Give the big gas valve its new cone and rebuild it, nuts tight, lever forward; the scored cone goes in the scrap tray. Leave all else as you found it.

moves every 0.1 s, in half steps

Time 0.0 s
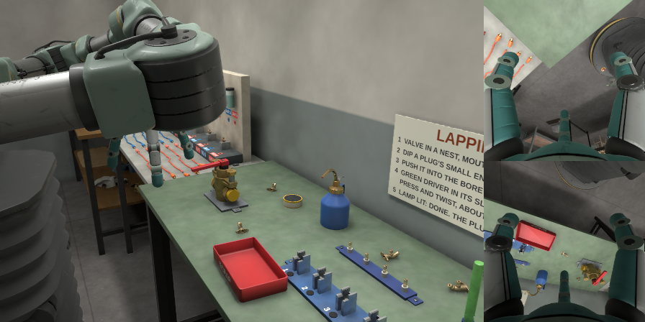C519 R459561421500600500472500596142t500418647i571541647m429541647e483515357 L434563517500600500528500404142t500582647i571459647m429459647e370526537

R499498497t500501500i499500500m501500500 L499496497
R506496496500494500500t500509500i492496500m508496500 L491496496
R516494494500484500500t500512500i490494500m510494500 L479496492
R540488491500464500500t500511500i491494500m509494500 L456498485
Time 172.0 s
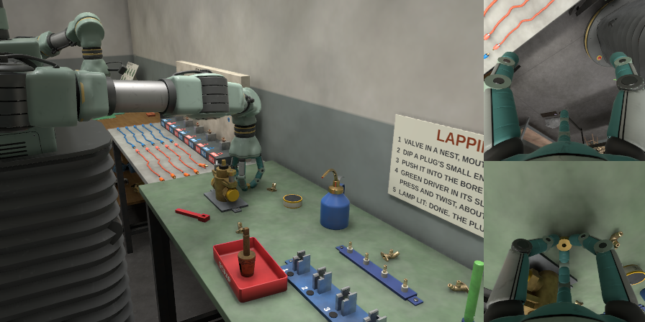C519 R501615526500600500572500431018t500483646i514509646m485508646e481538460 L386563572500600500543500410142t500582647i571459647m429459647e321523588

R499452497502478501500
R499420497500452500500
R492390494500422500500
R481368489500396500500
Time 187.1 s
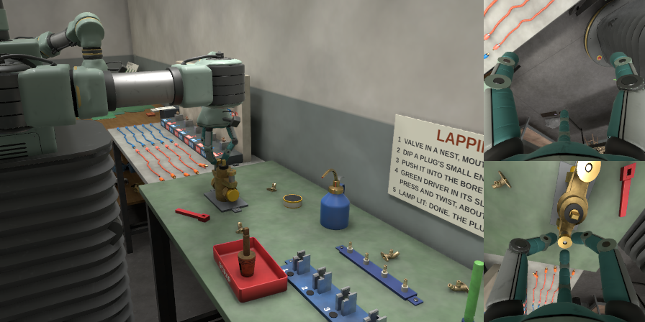C519 R481590517500600500404500471027t500478647i519510646m482511647e489529447 L386563571500600500543500410142t500582647i571459647m429459647e321524588

R499496497499334502500
R499496497499334502500
R499496497500336500500
R499498497502336501500
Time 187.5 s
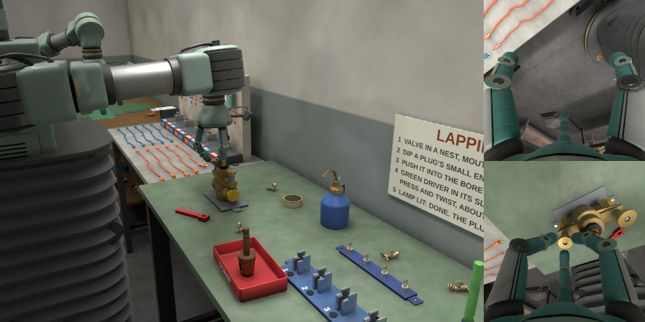C519 R481590517500600500462500407028t500478647i519511646m481511647e489523447 L386563572500600500543500410142t500582647i571459647m429459647e321524588

R499496497502336501500e497478501
R499498497500336500500
R499496497500334500500
R499498497500334500500
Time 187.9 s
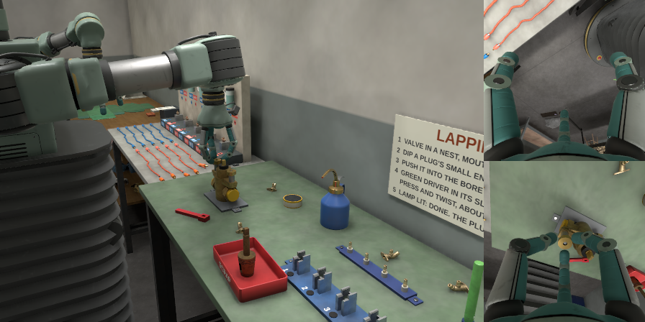C519 R481590517500600500547500412028t500478647i519511646m481511647e488519447 L386563571500600500543500410142t500582647i571459647m429459647e321524588

R499498497500334500500
R499496497500336500500
R499498497500336500500
R499500497500336500500
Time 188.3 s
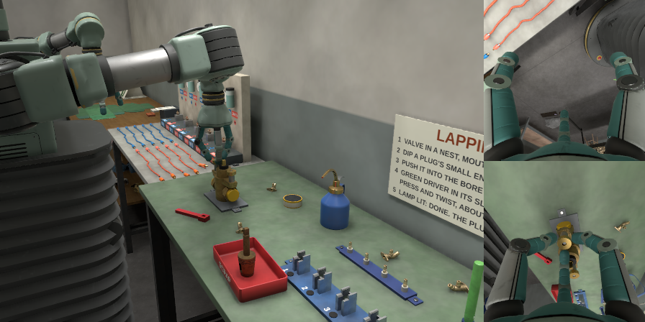C519 R481590517500600500598500480028t500478647i519511646m481511647e488515448 L386563571500600500543500410142t500582647i571459647m429459647e321524588

R499504497500336500500
R499508497500334500500e496498507
R499510497500342500500
R499508497500384500500
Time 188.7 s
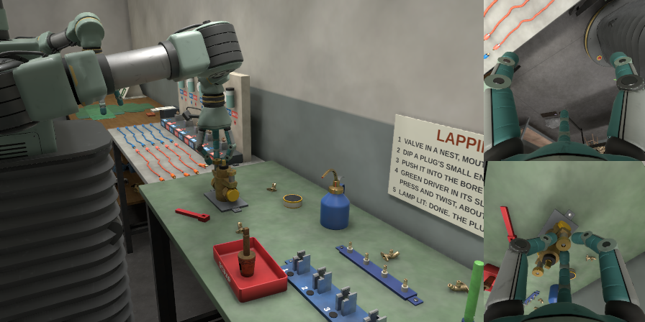C519 R481591517500600500579500562028t500478647i519511646m481511647e487514449 L386563572500600500543500410142t500582647i571459647m429459647e321524588

R499504497500432500500
R499500497
hold
hold
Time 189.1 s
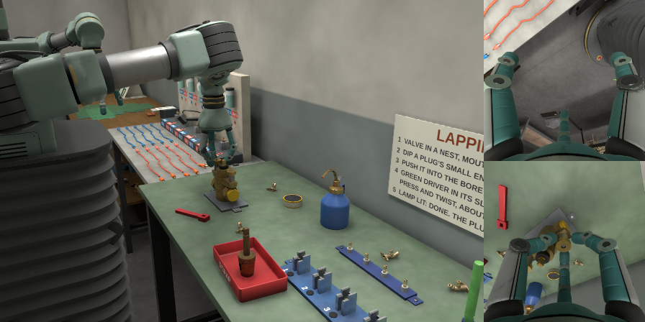C519 R481592517500600500565500576028t500478647i519511646m481511647e487514449 L386563571500600500543500410142t500582647i571459647m429459647e321524588

hold
Rt500505500i496498500m504498500
R499496497500506500500t500506500m504497500
R499496497500522500500t500506500i496498500m504497500
R499498497500544500500t500500499i496498500m501499500
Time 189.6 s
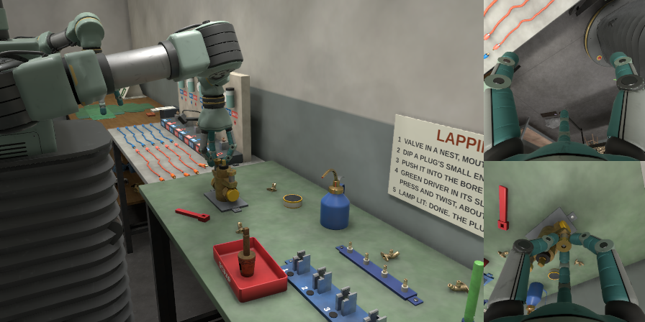C519 R481592516500600500567500574021t500481648i516509647m483510647e487514449 L386563571500600500543500410142t500582647i571459647m429459647e321524588

R499498497500584500500t500505498i497498499m504497498
R499498497500620500500t500511495i490494495m511493494
R499498497500646500500t500517492i484491490m518489489
R499498497500660500500t500517492i482490489m520488488
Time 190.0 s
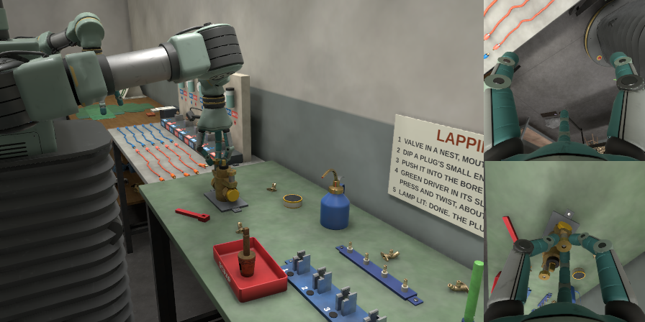C519 R481592516500600500595500530018t500483647i515508646m485510646e487515448 L386563571500600500543500410142t500582647i571459647m429459647e321524588

R498498499501664498500i482490489m519488489e504524497
R498496499501666498500m518487489
R498496499501666498500
R499496497500666500500
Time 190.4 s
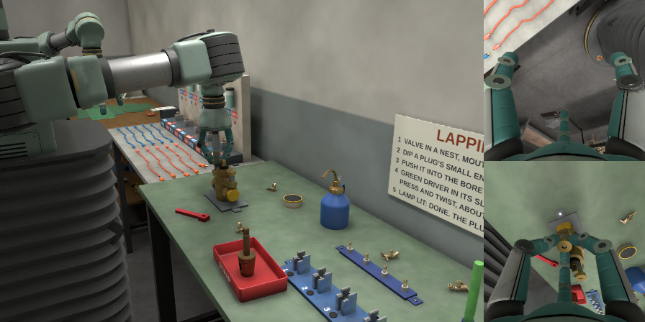C519 R481592517500600500584500446018t500484647i514508646m485510646e488518448 L386563571500600500543500410142t500582647i571459647m429459647e321524588

R499496497500666500500
R499496497500666500500
R498498499501668498500e502530501
R498496499501668498500
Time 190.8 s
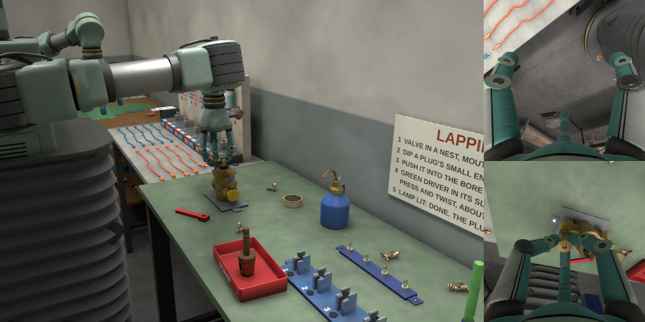C519 R481592516500600499511500401018t500484646i515508646m485510646e489522447 L386563571500600500543500410142t500582647i571459647m429459647e321524588

R496496498501666498500
R496498498500666500500
R496498498500666500500i481490489m517486489e499538502
R498498499500666500500
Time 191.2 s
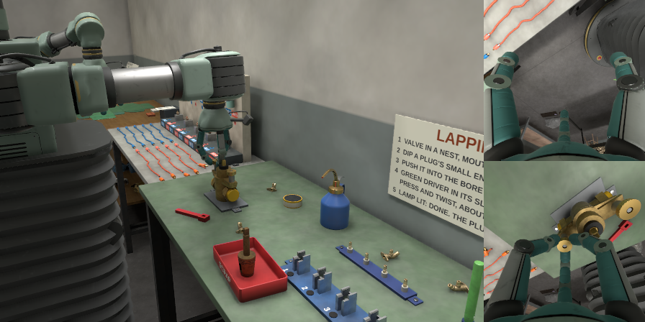C519 R481592516500600500430500429018t500484647i515508646m486510646e489526447 L386563571500600500543500410142t500582647i571459647m429459647e321524588

R498496499501666498500
R498496499501666498500
R498496499501666498500
R498498499502666501500i480491488m516486489
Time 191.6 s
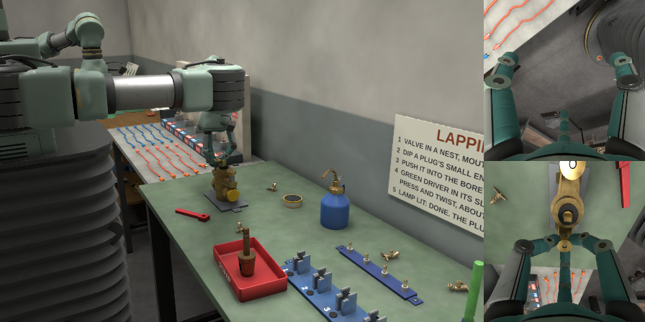C519 R481592516500600500400500510018t500484647i515508646m486510646e489532446 L386563571500600500543500410142t500582647i571459647m429459647e321524588

R498498499502666501500e494548504
R498498499500666500500
R497498501500666500500
R497496501501658498500
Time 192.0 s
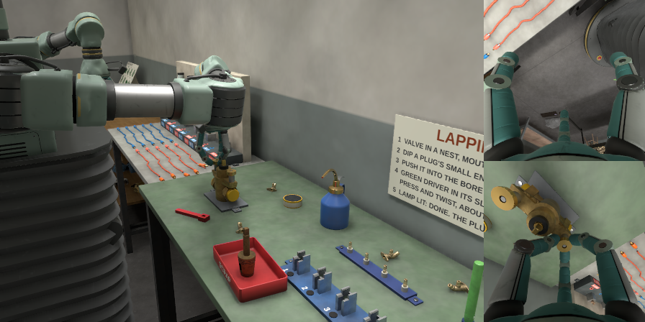C519 R481592516500600500445500583017t500483647i515508646m485509646e488539447 L386563571500600500543500410142t500582647i571459647m429459647e321524588

R498496499501618498500
hold
R498496499500530500500
hold
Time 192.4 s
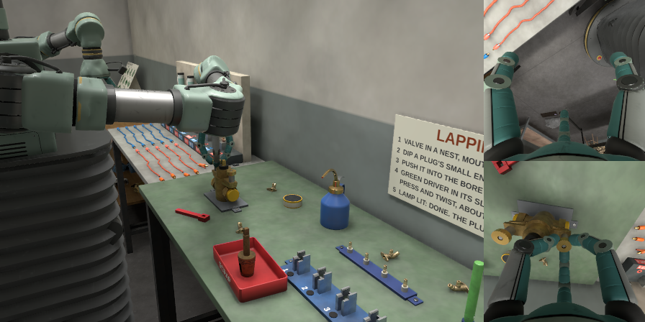C519 R481592516500600500492500600018t500483647i514508646m485509646e488542447 L386563572500600500543500410142t500582647i571459647m429459647e321524588

hold
hold
R498496499500498500500t500512494i486493492m513490492
R498494499500492500500t500504498i495498498m505497498
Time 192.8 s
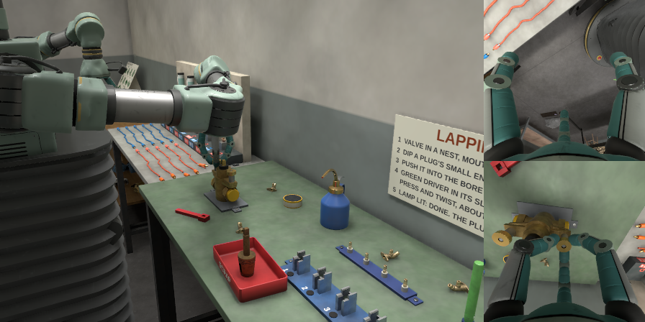C519 R481592516500600499494501600018t500483647i514508646m485509646e488542447 L386563571500600500543500410142t500582647i571459647m429459647e321524588

R498490499500472500500t500499500i501500500m499500500
R501486498502446501500t500498500i502501500m498501500
R501484498502408501500t500498500i503502500m498501500
R501486498502374501500t500498500m498502500
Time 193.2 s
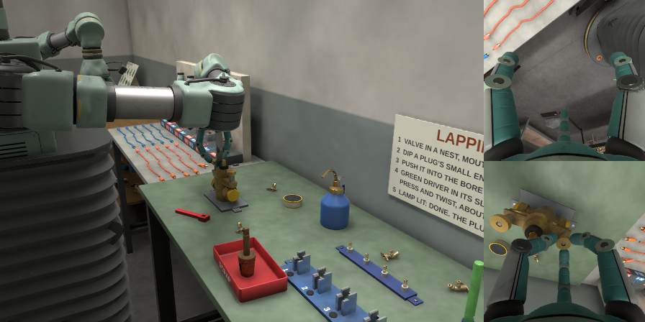C519 R481591517500600500464500593024t500479648i517510646m482510647e488540447 L386563572500600500543500410142t500582647i571459647m429459647e321524588

R499490497500352500500t500499499m499501500
R499494497500342500500
R499496497500338500500e503464499
R499498497500336500500i501501500
